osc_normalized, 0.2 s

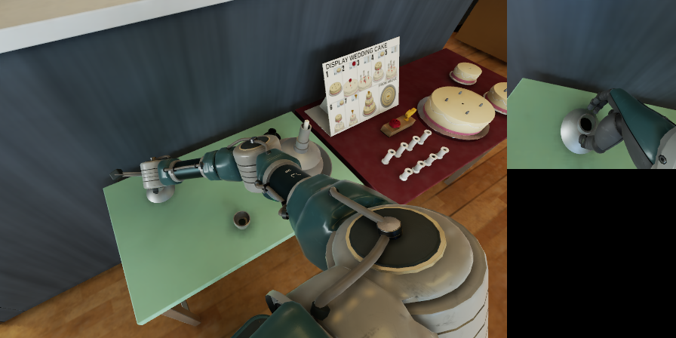R 687 -99 55, 12 20 -97, 86 -51 0, 51, tips 15 14 124, 23 79 125, 7 80 125, -10 40 66, -21 39 60. Base. Head -41 54. Camera 110 -51 784, 44 -38 -81, -65 -76 0

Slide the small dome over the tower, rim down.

[0.005, -0.001, -0.055, 0.000, 0.000, 0.000, 0.23, 0.000, 0.054, 0.000, -0.003, -0.056, -0.002, 0.000, -0.057, 0.000, 0.000, 0.000, 0.000, 0.000, 0.000, 0.000, 0.000, 0.000, 0.000, 0.000, 0.000]
